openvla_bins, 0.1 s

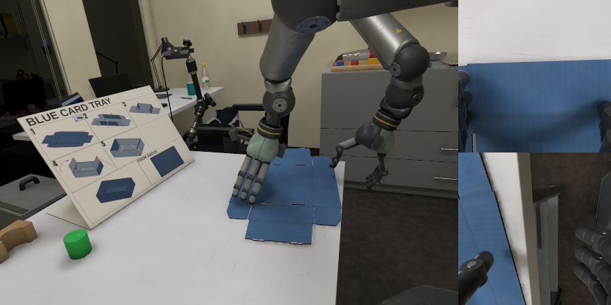R 338 52 769, -29 82 50, 88 43 -18, 86, tips 0 -53 145, 23 51 147, 0 51 147, -23 51 147. L 63 81 767, -23 87 44, 35 -35 87, 126, tips 0 77 144, 23 -74 147, 0 -74 147, -23 -76 146. Base. Camera 1127, -9 -92 -37

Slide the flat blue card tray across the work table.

128 129 128 129 128 129 175 128 128 128 128 128 128 128 128 128 128 128 128 134 129 126 127 131 125 255 128 128 128 128 128 128 128 128 128 128 128 128 128 128 128
